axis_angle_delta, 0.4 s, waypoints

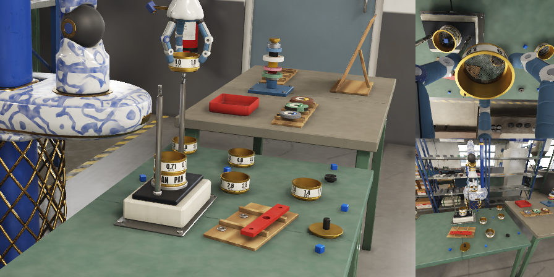R 340 -2 1099, 0 0 -100, 47 88 0, 72, tips 0 -44 146, 38 22 147, -39 23 146. Base. Camera 903 -1625 1384, -28 92 -28, 95 30 4

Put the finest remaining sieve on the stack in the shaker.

position: -1.2 -8.7 1.9; rotation: 0.14 0.53 0.83 0.6; gripper: 5.8; thumb: 0.0 1.3 -0.3; index: -1.6 -1.0 -0.4; middle: 1.7 -1.1 -0.4
base: 0.0 0.0 0.0
